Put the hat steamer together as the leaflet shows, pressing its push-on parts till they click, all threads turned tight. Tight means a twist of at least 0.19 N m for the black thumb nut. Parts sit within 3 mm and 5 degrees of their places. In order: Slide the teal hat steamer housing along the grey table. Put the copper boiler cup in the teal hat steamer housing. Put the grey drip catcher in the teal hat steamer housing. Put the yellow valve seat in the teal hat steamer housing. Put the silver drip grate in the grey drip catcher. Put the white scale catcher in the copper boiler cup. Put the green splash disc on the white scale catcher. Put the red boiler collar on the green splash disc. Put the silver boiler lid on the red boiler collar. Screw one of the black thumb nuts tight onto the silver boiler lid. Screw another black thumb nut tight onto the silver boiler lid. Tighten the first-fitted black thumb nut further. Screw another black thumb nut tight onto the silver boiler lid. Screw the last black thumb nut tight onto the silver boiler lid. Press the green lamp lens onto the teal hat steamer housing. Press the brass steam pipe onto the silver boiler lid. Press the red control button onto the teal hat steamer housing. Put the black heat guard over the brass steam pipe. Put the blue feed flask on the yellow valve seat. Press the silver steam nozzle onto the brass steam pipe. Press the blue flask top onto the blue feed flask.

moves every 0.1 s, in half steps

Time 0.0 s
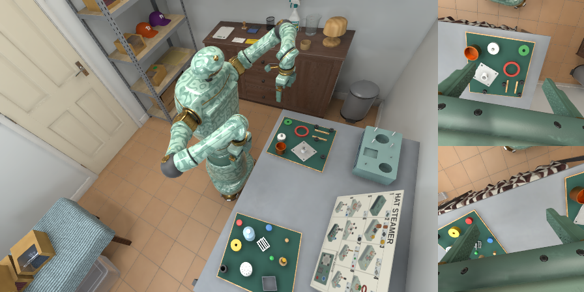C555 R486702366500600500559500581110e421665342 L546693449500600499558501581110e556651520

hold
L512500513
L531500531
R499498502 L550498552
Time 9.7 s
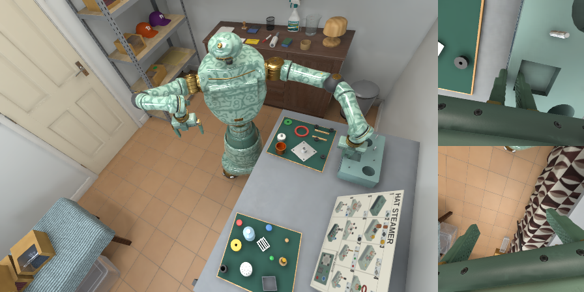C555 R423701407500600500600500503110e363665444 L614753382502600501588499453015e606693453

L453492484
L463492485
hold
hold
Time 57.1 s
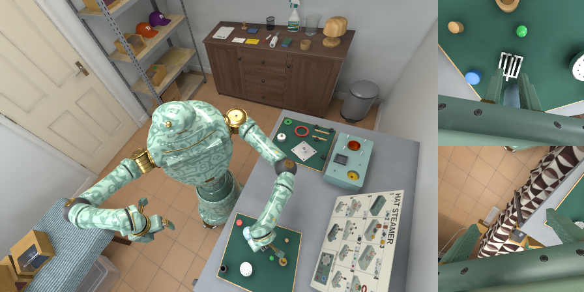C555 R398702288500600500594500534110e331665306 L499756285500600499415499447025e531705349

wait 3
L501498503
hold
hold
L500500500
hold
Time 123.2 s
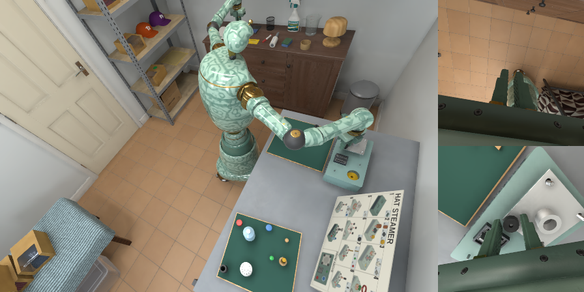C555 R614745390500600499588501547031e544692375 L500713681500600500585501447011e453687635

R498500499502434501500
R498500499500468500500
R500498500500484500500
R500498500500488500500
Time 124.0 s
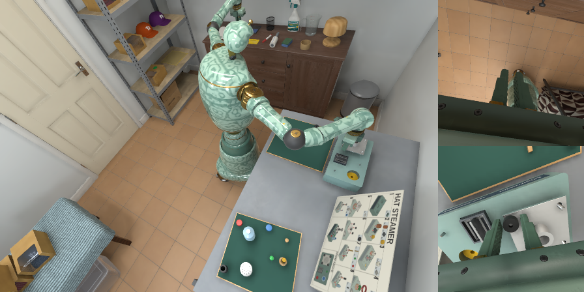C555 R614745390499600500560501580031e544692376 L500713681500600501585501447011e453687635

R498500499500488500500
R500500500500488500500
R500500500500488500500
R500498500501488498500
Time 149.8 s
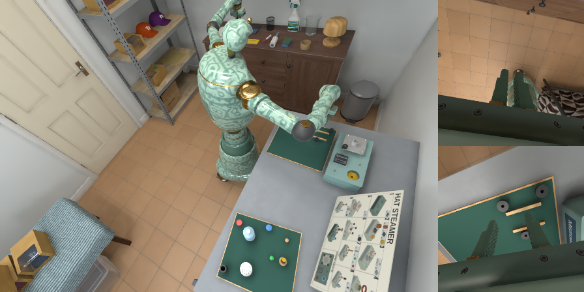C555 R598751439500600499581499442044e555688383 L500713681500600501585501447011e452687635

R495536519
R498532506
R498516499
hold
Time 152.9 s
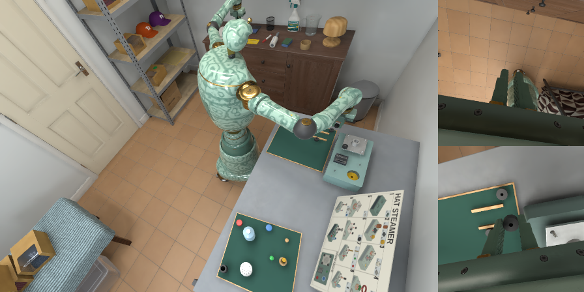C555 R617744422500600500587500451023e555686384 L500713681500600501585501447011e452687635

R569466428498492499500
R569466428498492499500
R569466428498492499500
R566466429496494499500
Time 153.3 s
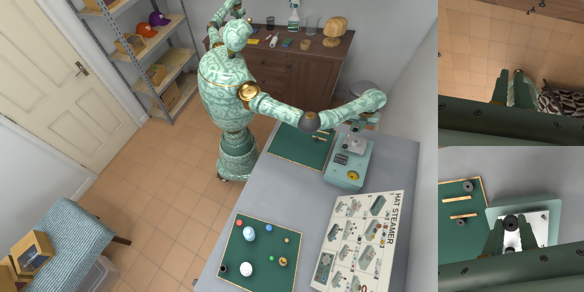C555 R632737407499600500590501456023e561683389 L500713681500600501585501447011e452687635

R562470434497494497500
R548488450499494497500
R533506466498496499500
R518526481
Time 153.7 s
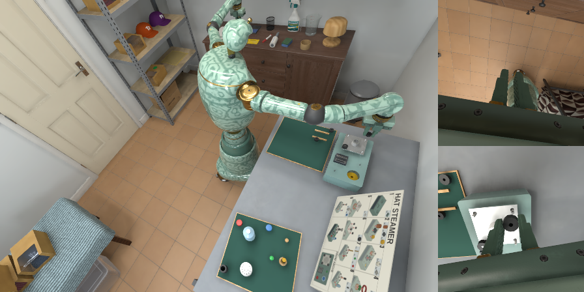C555 R641735397499600500591500459023e568682398 L500713681500600501585501447011e452687635

R507538494
R503526499
hold
hold
hold
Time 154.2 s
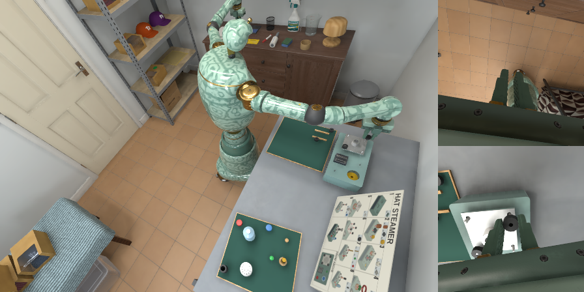C555 R641740397500600499591500459023e569684399 L500713681500600501585501447011e452687635

R497502501
R496506500
R496508500
R497508501
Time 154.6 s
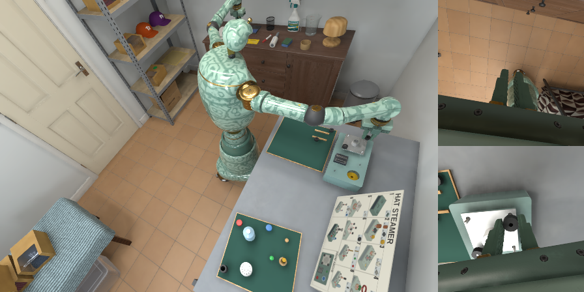C555 R641741397500600499591500459023e569685398 L500713681500600501585501447011e452687635

R500508500
R500508500
R500510500
R498510499
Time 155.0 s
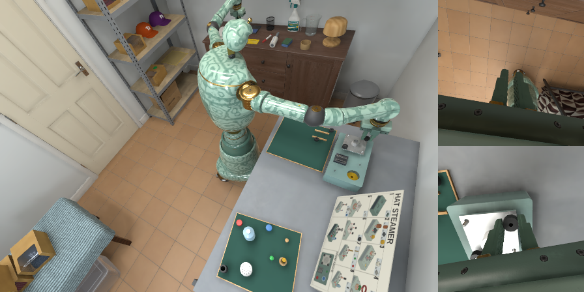C555 R641743397500600499591500459023e569686398 L500713681500600501585501447011e452687635

R498508499
R500506500500506500500
R500502500500544500504
R498502499500586500500
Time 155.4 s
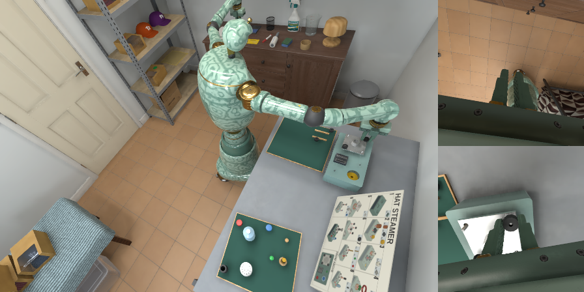C555 R641744397500600499585500447023e569686398 L500713681500600501585501447011e452687635

R498502499500606500500
R500502500500608500500
R500502500501608498500
R500502500499610497500
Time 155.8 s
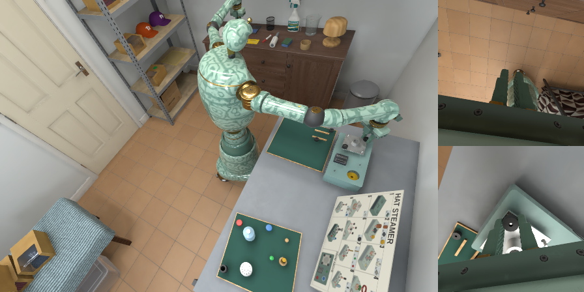C555 R641744397500600500521500402023e569687398 L500713681500600501585501447011e452687635

R500502500500610500500
R500502500500610500500
R500502500500610500500
R500502500500610500500e497498501
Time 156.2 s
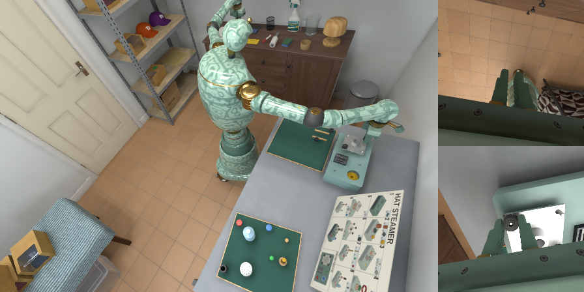C555 R641744397500600500443500418023e569688398 L500713681500600501585501447011e452687635

R500502500500610500500
R500502500500608500500
R500502500500608500500
R500502500500608500500
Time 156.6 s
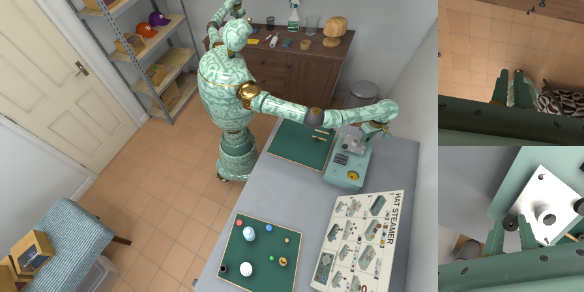C555 R641744397500600499401500487023e569688398 L500713681500600501585501447011e452687635

R500502500500608500500
R498502499501610498500
R498502499499610497500
R499502497500608500500
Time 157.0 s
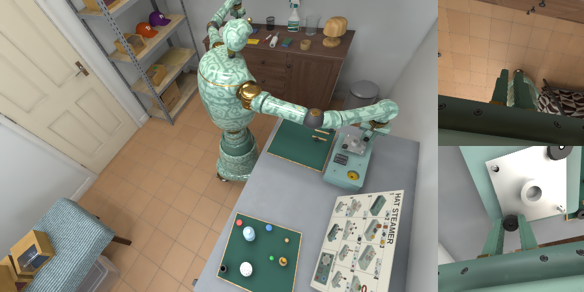C555 R641744397500600499423501564023e568690398 L500713681500600501585501447011e452687635

R498502499500608500500
R498502499500610500500
R498502499500610500500
R498502499500600500500
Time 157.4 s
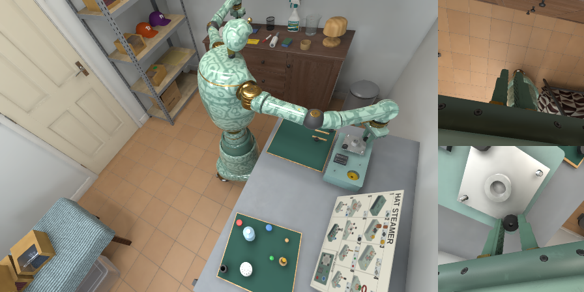C555 R641744397500600499494501600023e569691399 L500713681500600501585501447011e452687635

R498502499500564500500
hold
hold
R498502499500500500500
hold
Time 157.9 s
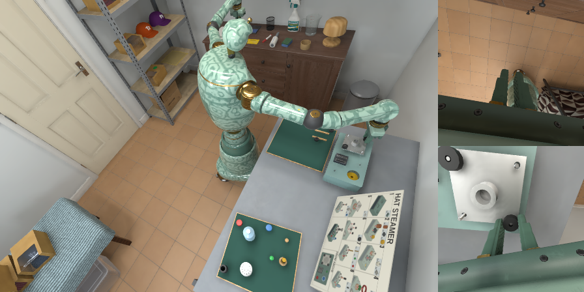C555 R641744397500600499523501597023e569691399 L500713681500600501585501447011e452687635

R498502499500500500510
R498502499500498500507
hold
hold
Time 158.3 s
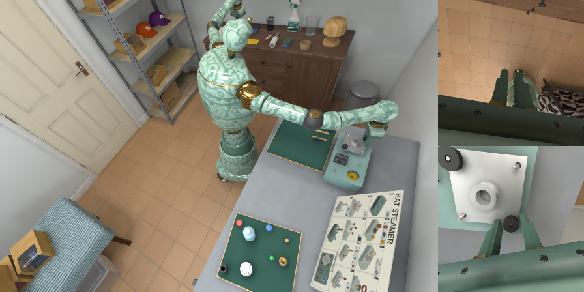C555 R641745397500600499522501598030e569692399 L500713681500600501585501447011e452687635

R500498500500494500500
R500498500500458500500
R500500500500418500500
R498500499500400500500
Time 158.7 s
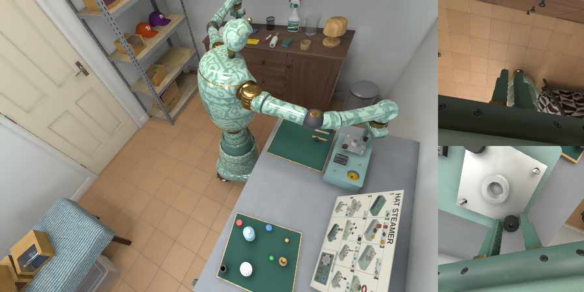C555 R641745397500600499481501598030e569691399 L500713681500600501585501447011e452687635

R498498499500396500500
R498498499500396500500
R500498500499398502500
R500498500499398502500
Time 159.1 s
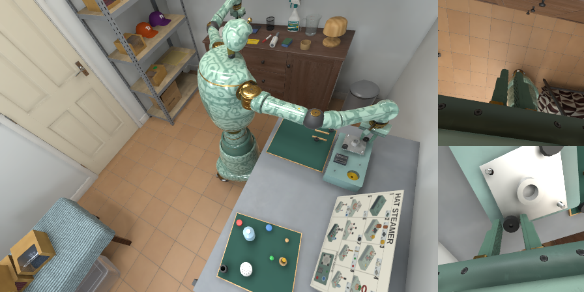C555 R641745397500600499417500556030e569690398 L500713681500600501585501447011e452687635

R500500500500398500500
R498500499500396500500
R498498499500396500500
R500498500500398500500
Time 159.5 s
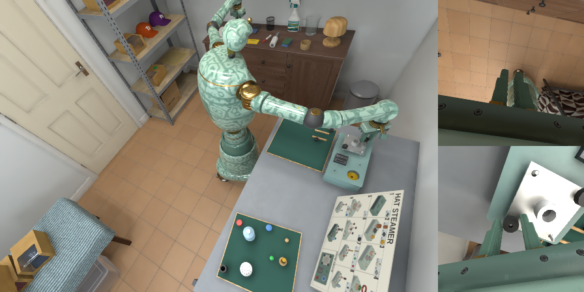C555 R641745397500600499402500481030e569689398 L500713681500600501585501447011e452687635

R500498500500398500500
R498500499499398502500
R498500499499398502500
R500498500500398500500
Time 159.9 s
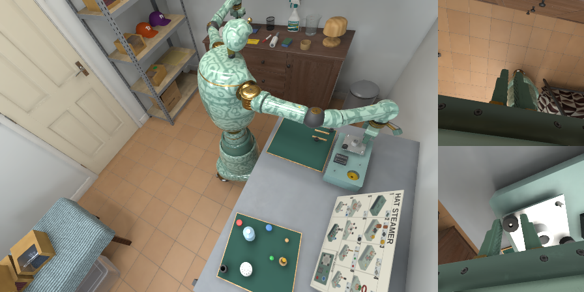C555 R641745397500600499443499418030e569688398 L500713681500600501585501447011e452687635

R500498500500398500500
R498500499500396500500
R498500499500398500500
R500498500500398500500
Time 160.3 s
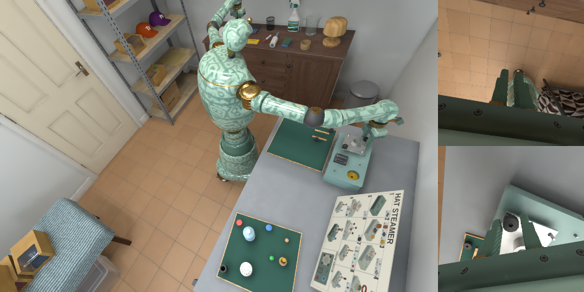C555 R641745397500600499517499401030e568687398 L500713681500600501585501447011e452687635

R500498500500396500500
R500500500499396502500
R498500499499396502500
R498498499502398501500
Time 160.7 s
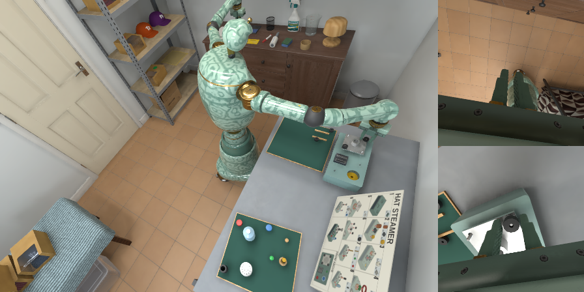C555 R641745397500600499582499443030e569686398 L500713681500600501585501447011e452687635

R499498497502398501500
R500498500500398500500
R500500500500396500500
R498500499499396502500
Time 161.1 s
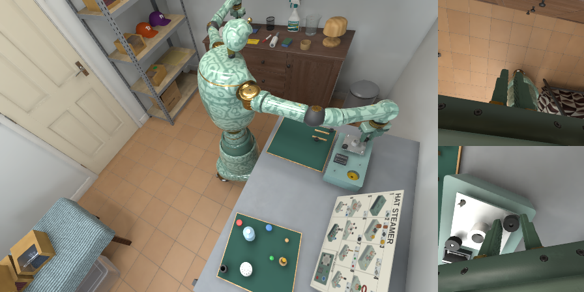C555 R641745397500600499599500517030e569685398 L500713681500600501585501447011e452687635

R500498500499398502500
R500498500500398500500
R500500500500404500500
R498500499500440500500
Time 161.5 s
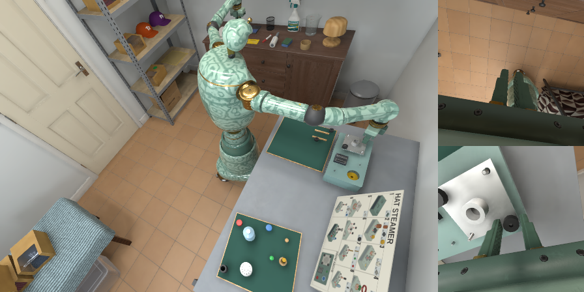C555 R641745397500600499563501577030e569685399 L500713681500600501585501447011e452687635

R498498499500480500500
hold
R500500500500500500491
hold
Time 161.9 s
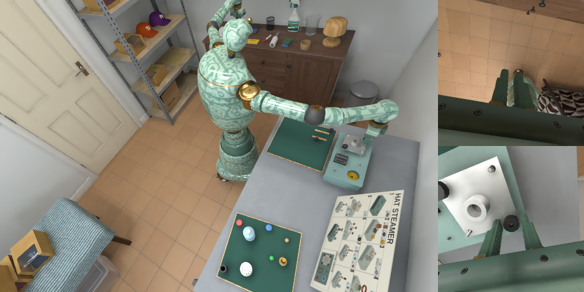C555 R641745397500600499560501580024e569684398 L500713681500600501585501447011e452687635

hold
hold
R498498499500508500500
R498500499500548500497
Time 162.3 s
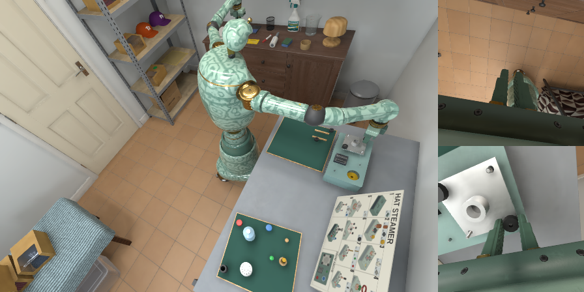C555 R641745397500600499566501575024e569685398 L500713681500600501585501447011e452687635

R498500499500588500500
R498500499500604500500
R498500499501608498500
R498500499501610498500
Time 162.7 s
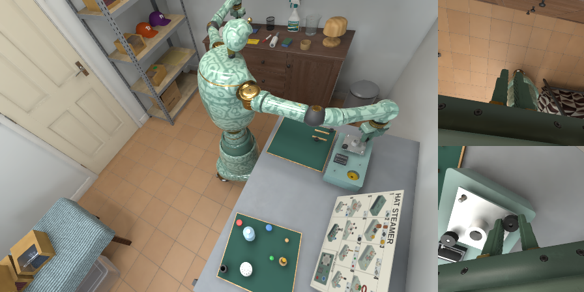C555 R641745397500600499600500507024e569685398 L500713681500600501585501447011e452687635

R498500499500610500500
R498500499500608500500
R500500500501610498500
R500500500501610498500
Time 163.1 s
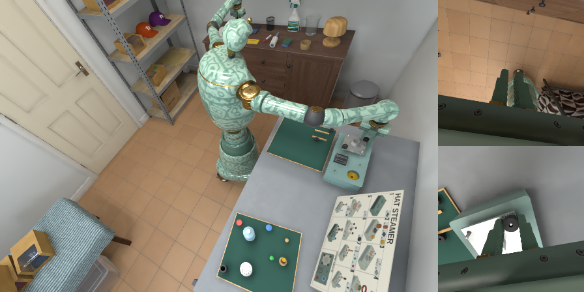C555 R641745397500600499572500431024e569686398 L500713681500600501585501447011e452687635

R498500499500610500500
R498500499500608500500
R498500499500608500500
R498500499500610500500
